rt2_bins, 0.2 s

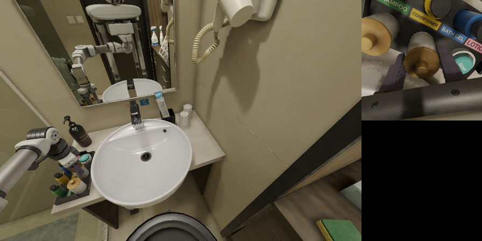R 631 410 74, 0 1 -100, 65 76 1, 48. Base. Camera 253 -13 649, 74 -12 -67, -16 -99 0

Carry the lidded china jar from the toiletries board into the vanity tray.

0 128 128 124 128 128 128 160 128 128 128
